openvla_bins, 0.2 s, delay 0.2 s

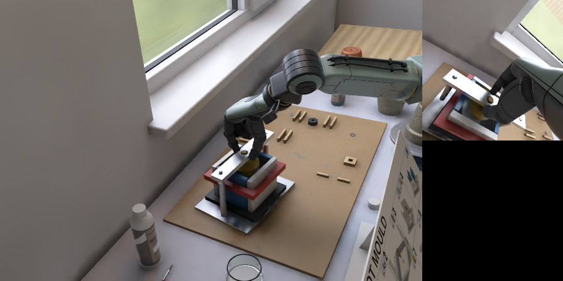R 80 23 1000, 5 81 58, -78 -33 54, 14, tips 20 34 149, 21 79 150, 8 54 76, -13 52 67. Camera 1478, -7 -83 -55

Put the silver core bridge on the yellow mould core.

129 133 131 128 128 128 0 128 128 128 128 128 128 128 128 128 128 128 128
